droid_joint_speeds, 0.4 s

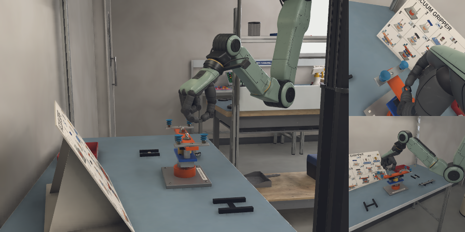R joints -45 9 119 -5 -90 6, 443 369 197, 0 0 -100, 80 61 0, 4, tips 22 39 128, 24 70 131, 8 54 76, -13 52 68. Torso joints 793. Base. Camera 425 1383 389, 9 -98 -17, -100 -9 -1

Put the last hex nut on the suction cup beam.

[0.39, 0.07, -0.27, 0.44, 0.18, -0.58, 1.00, 0.000, 0.000, 0.000, 0.000, 0.000, 0.000, 0.000, 0.000, 0.000, 0.000, 0.000, 0.000, 0.000, 0.000, 0.000, 0.000]
